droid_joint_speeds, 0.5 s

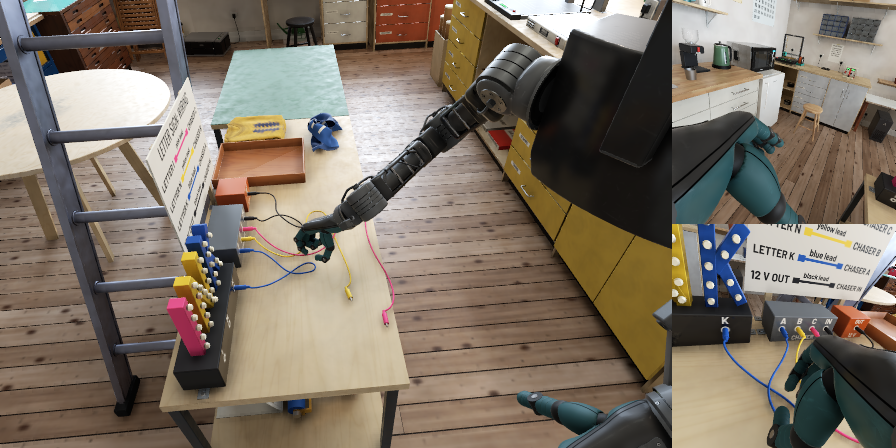R joints -32 40 7 123 -3 -69 99, 399 -454 68, 34 9 -94, 38 -93 5, 11, tips 17 29 107, 17 65 108, 6 44 74, -10 40 66. L joints 22 27 -11 130 39 -83 62, 521 133 364, 18 -66 -73, -98 -20 -6, 96, tips 15 12 123, 21 -106 124, 4 -106 125, -13 -107 122. Torso joints 403. Base. Camera 744 170 812, -42 -62 -66, -81 59 -3

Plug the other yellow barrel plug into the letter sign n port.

[-0.48, 0.54, -0.07, -0.03, 0.34, 1.05, -0.47, 0.89, 0.000, 0.000, 0.000, 0.000, 0.000, 0.000, 0.000, 0.000, 0.000, 0.000, 0.000, 0.000, -0.01, 0.00, 0.00, 0.00, 0.00, 0.01, 0.00, 0.00, 0.000, 0.000, 0.000, 0.000, 0.000, 0.000, 0.000, 0.000, 0.000, 0.000, 0.000, 0.000, 0.002, 0.000, 0.000, 0.000]
